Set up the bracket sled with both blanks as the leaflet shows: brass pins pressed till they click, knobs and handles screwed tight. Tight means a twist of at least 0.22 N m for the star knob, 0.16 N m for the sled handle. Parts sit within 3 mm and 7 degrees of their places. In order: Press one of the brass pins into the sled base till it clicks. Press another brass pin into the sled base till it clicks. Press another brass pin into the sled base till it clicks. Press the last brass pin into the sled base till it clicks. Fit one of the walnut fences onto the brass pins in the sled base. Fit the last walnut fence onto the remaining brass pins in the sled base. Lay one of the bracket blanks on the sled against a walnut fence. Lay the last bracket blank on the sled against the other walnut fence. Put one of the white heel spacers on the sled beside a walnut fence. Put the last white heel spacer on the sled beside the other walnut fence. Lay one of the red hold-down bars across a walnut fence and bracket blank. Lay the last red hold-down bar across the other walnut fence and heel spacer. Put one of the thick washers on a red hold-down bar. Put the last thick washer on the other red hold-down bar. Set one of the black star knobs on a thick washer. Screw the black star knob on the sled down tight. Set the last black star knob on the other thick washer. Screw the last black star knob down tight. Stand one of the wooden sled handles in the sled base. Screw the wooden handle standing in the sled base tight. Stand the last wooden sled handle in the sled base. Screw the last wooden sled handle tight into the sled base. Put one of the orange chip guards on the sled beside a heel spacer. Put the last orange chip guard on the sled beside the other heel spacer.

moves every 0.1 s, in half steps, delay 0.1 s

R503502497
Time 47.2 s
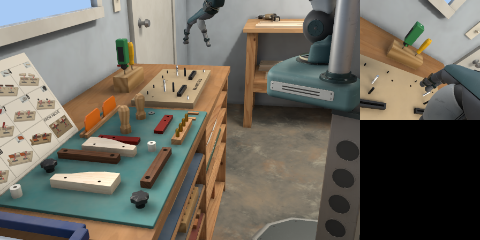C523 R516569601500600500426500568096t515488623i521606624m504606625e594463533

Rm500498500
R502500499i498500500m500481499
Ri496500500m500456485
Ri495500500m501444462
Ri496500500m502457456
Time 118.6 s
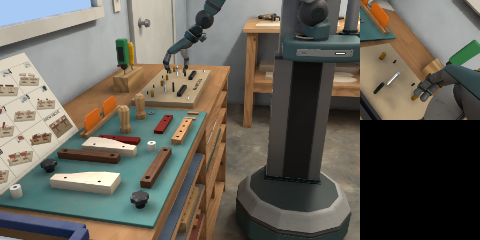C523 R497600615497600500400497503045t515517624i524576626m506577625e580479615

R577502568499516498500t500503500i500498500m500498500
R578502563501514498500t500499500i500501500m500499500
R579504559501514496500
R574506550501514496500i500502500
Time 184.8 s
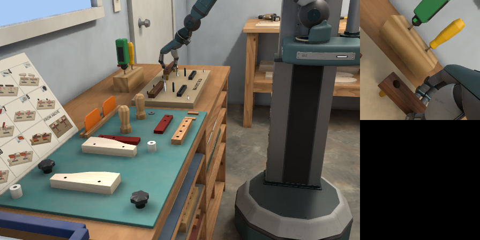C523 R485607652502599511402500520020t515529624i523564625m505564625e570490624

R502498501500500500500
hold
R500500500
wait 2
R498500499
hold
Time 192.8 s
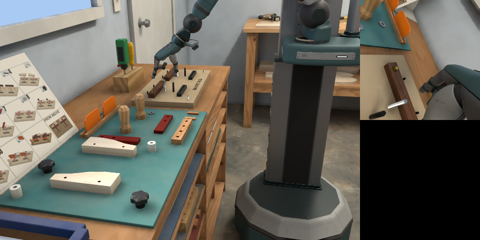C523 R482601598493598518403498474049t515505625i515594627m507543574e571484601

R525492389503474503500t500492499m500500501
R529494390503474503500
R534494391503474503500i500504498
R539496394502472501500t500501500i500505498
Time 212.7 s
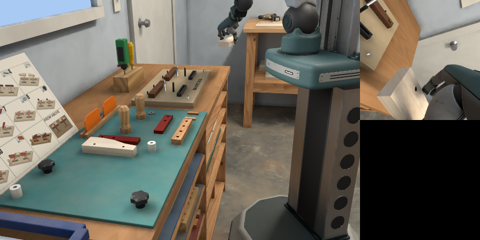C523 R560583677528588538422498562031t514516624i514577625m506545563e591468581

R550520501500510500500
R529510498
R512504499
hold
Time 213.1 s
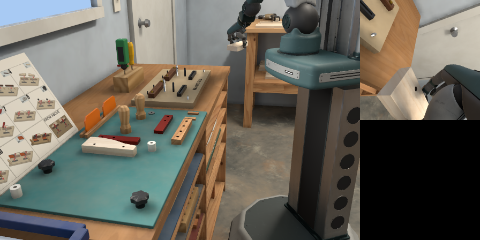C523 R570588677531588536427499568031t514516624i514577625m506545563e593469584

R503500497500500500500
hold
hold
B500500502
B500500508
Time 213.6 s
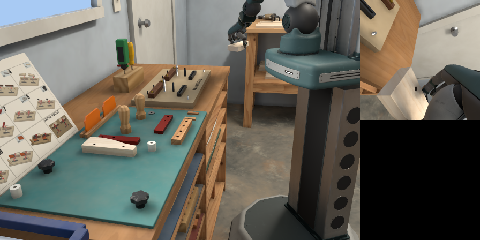C523 R571588677532588535427499568031t514516624i514577625m506545563e593469584

B500500517
B500500527
B500500536
R499500498 B500500544
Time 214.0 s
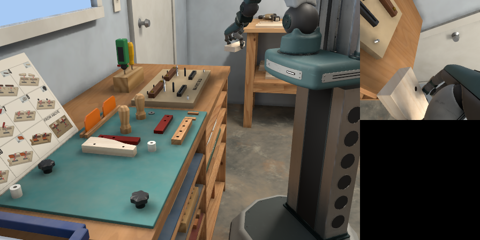C523 R565588675530588537424499564031t514516624i514577625m506545563e592469583

B500500552
R499500498 B500500559
R494504510 B500500565
B500500570
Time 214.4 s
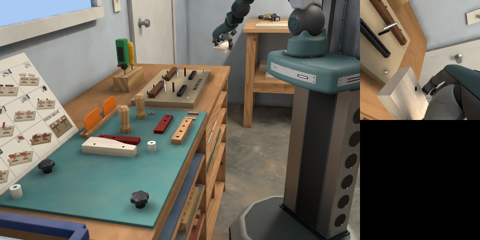C523 R550587664524588541416498554031t514516624i514577625m506545563e586470581

B500500573
B500500577
B500500580
B500500581
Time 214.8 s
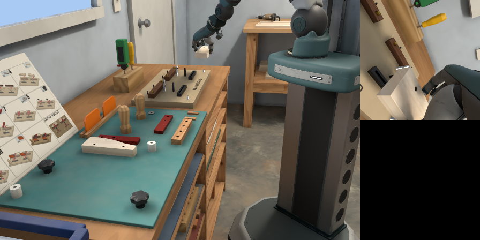C523 R523588646514588545405499532031t514516624i514577625m506545563e579471574

B500500581
R501498496 B500500580
B500500578
B500500573
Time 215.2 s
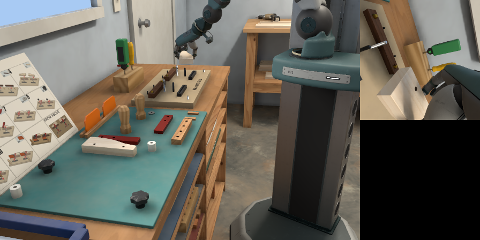C523 R503588620502588547400499507031t514516624i514577625m506545563e574471564

B500500569
B500500564
B500500560
B500500554
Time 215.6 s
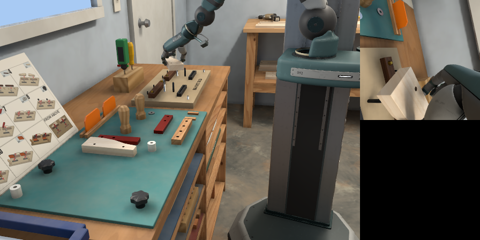C523 R490589596493588546401499486031t514516624i514577625m506545563e573471555

B500500544
R509496489 B500500535
B500500526
R514492498 B500500517
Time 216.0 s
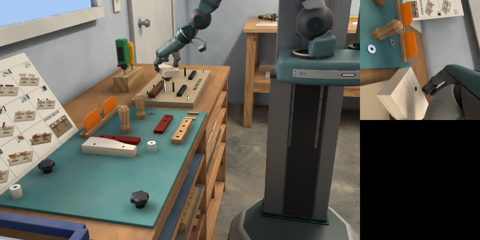C523 R484589576486588545404500472031t514516624i514577625m506545563e576470548

B500500508
B502500502
R498504499 B508500500
B515500499
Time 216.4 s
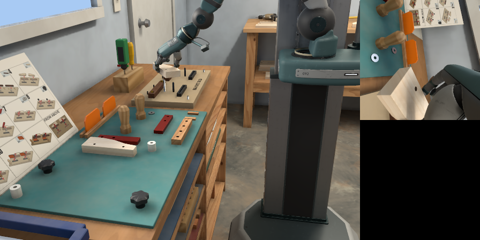C523 R486588572484588545405498469031t514516624i514577625m506545563e576469546

B522500499
B529500500
B536500500
B542500500
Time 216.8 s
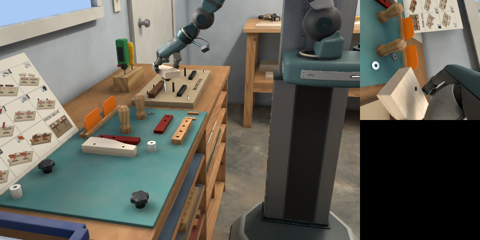C523 R485587565483588544405498469031t514516624i514577625m506545563e572471538

B548500500
B553500500
B558500500
B561500500
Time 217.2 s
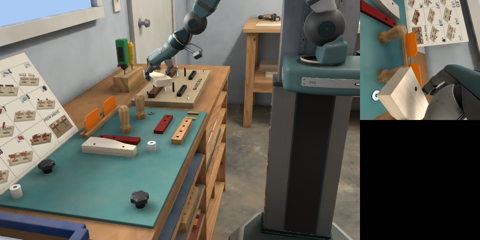C523 R478589545484588544405499469031t514516624i514577625m506545563e566471518

B565500500
B568500500
B569500500
B570500500
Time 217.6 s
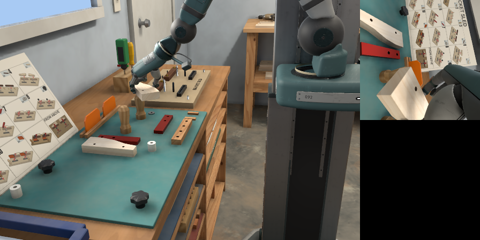C523 R469590515485588545405500469031t514516624i514577625m506545563e562469489

B572500500
R498504499 B571500501
B570500500
B568500500
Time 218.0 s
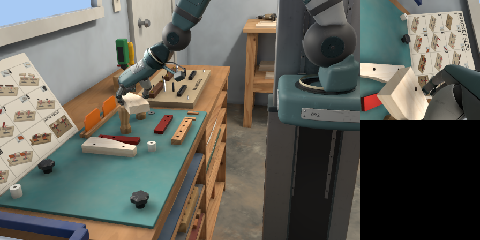C523 R463589484485588545405499469031t514516624i514577625m506545563e556469459

B566500500
B564500500
B560500500
B555500500
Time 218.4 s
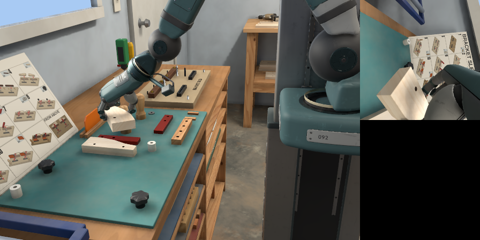C523 R457588456485588545405499469031t514516624i514577625m506545563e549469430

B550500500
B545500500
B539500500
B533500500
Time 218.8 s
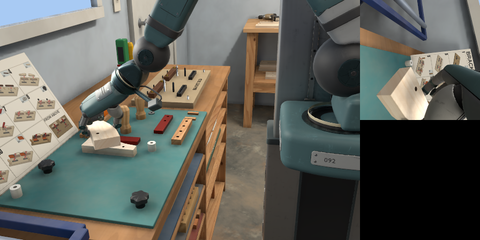C523 R451588434485588545405499469031t514516624i514577625m506545563e544469408

B526500500
B520500500
B512500500
B505500500
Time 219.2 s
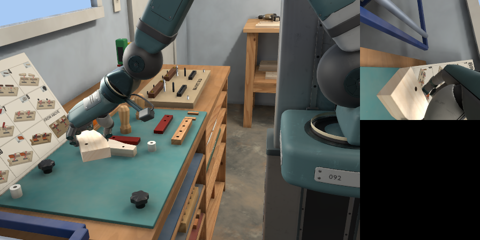C523 R449588422485588545405499469031t514516624i514577625m506545563e541469397

hold
hold
hold
R506510523500504500500
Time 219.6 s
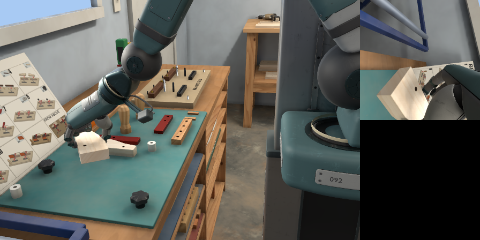C523 R448588421485588545405499469031t514516624i514577625m506545563e540469395

R512520549500510500500
R514524556500512500500
R513522554502510499500
R513516546502508499500
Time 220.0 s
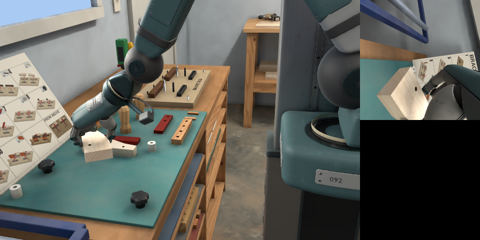C523 R450592429488588546403499475031t514516624i514577625m506545563e538471399

R513512538502506499500
R511508524
R507502510500502500500
hold
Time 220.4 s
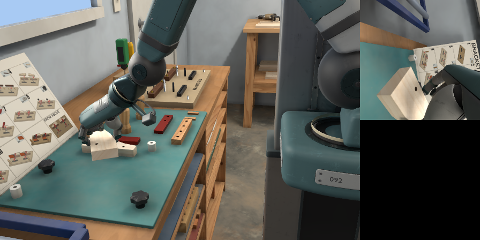C523 R452595436490588547402500479031t514516624i514577625m506545563e536472402

hold
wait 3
R504500501
hold
hold
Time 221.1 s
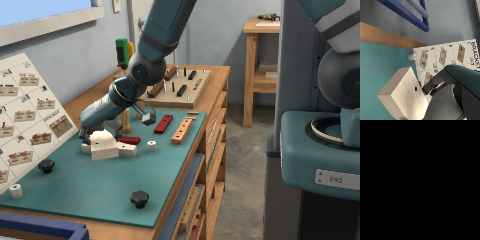C523 R452595436490588547402500480031t514516624i514577625m506545563e536472402

hold
R505526503
R506554500500498500500
R506564498
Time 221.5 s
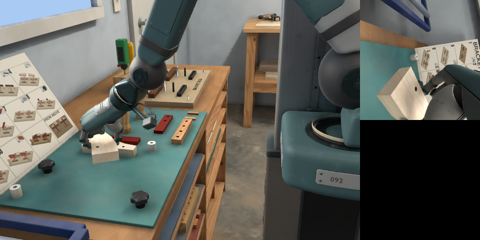C523 R452598436490588547402500480031t514516624i514577625m506545563e535473402

R506560498
R508548500
R508536500
R506520500
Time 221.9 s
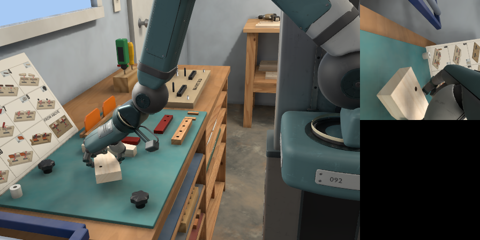C523 R452610435490588547402500479031t514516624i514577625m506545563e526480405

hold
hold
hold
R503510503
R504520505
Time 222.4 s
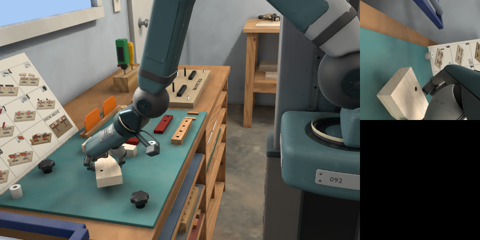C523 R452612435490588547402500479031t514516624i514577625m506545563e524482406

R505522505502498501500
R505518503
R504510501
hold
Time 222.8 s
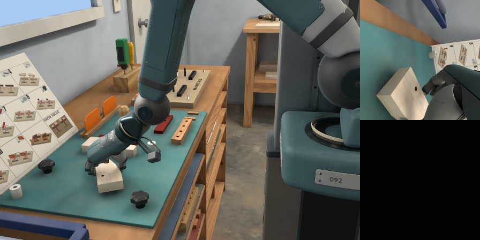C523 R452616435489587548402500478031t514516624i514577625m506545563e521485407

hold
hold
R503502503
R503506503
R505508503
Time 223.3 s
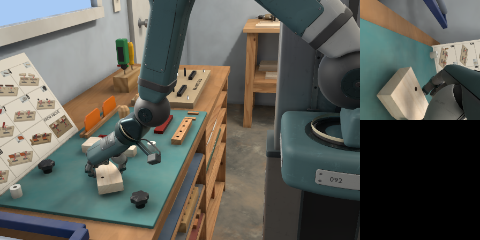C523 R452617435489587548402500478031t514516624i514577625m506545563e521485407

R505506503498502501500
R503504503
hold
R505502503
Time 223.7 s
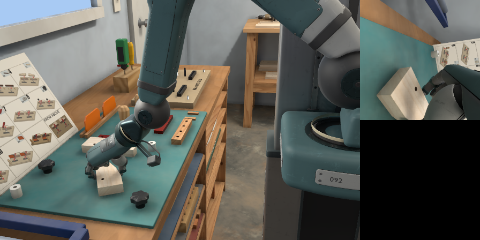C523 R452618435490588547402500479031t514516624i514577625m506545563e520486407

hold
hold
Rt500514498i502486498
Rt500501500i500499500
Rt500498500i500502500
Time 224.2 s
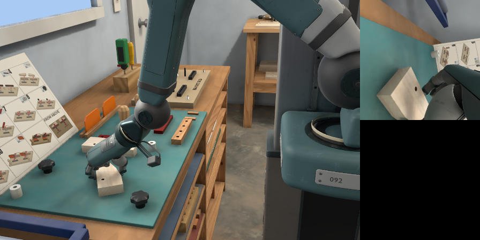C523 R453618435490588547402500479031t514516624i515577625m506545563e520486408

Rt500496500i500504500
Rt501490500i500510500m500499503
Rt501488500i500512500m500499507
Rt501492500i500507500m500498507
